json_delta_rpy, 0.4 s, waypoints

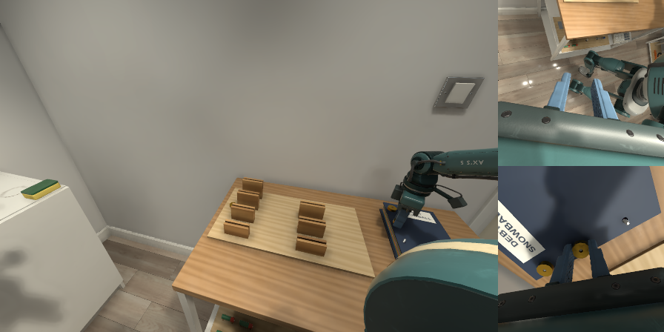R 260 -665 837, -1 0 -100, -35 94 0, 23. L 399 208 1132, -6 -56 -83, -91 -32 27, 32. Base. Head -28 30. Camera 109 -43 1282, 76 -41 -50, -48 -88 0

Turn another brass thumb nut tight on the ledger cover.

{"right": {"position": {"x": 0.3, "y": 0.0, "z": 0.3}, "rotation": {"roll": 0.0, "pitch": 0.0, "yaw": 0.2}, "grip": 0.31}, "left": {"position": {"x": 0.1, "y": -0.2, "z": -0.2}}}
